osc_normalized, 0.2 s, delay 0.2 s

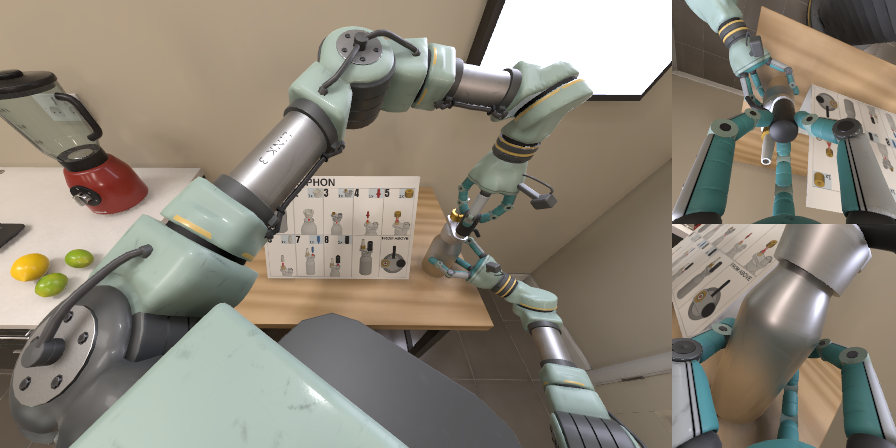R 596 -10 895, 20 98 3, 98 -20 -2, 62, tips 0 -63 146, 16 21 143, -18 22 143. L 550 -21 1074, 0 0 -100, -99 15 0, 26, tips 0 21 146, 19 -11 147, -17 -10 146. Base. Head 33 47. Camera 93 42 1426, 57 37 -73, 54 -84 0

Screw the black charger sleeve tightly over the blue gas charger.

[0.000, 0.000, 0.000, 0.000, 0.000, 0.000, 0.33, 0.000, 0.000, 0.000, 0.000, 0.000, 0.000, 0.000, 0.000, 0.000, -0.002, 0.001, 0.030, 0.001, 0.001, 0.556, 0.54, 0.000, 0.017, 0.001, 0.008, -0.008, 0.001, -0.017, -0.012, 0.004, 0.000, 0.000, 0.000, 0.000, 0.000]
